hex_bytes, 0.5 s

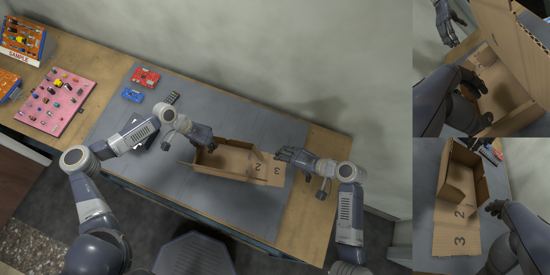R 325 967 269, -7 100 5, -78 -9 61, 96, tips 15 -25 116, 22 118 117, 4 119 117, -12 120 114, -28 115 94. L -5 968 353, 13 99 -4, -95 14 28, 31, tips 15 -24 124, 24 -70 125, 6 -70 125, -10 -40 66, -22 -39 59. Base. Camera 1949, 0 93 38, 100 0 0

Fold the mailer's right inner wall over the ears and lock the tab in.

80080080080080080000080080080080080080080080080080080080080080080080284D8808017E7723AD9800800800800800800800800800800800800800800800800800800
